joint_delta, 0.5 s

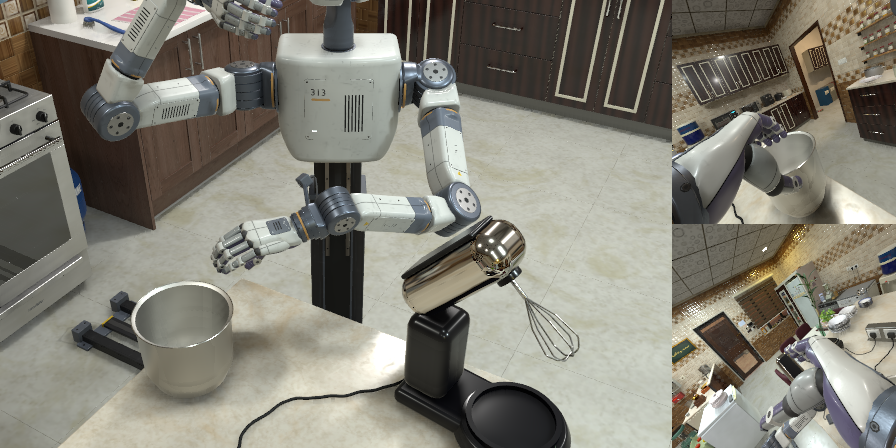R joints 96 50 -21 119 -86 77 -77, 374 -123 633, 7 96 -28, 99 -3 15, 96, tips 15 -12 123, 21 106 124, 4 106 125, -13 107 122, -28 104 102. L joints 61 6 -55 81 75 -42 -3, 580 -204 215, 0 -62 -78, -46 69 -55, 64, tips 15 -8 125, 21 -86 125, 4 -86 125, -12 -87 122, -28 -89 109. Torso joints 809. Base. Camera 1720 -14 1082, -82 0 -57, 0 100 0

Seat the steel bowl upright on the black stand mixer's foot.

L490487490496482514502499t500498500i500503500m500502500r500503500l500502500 B500500500
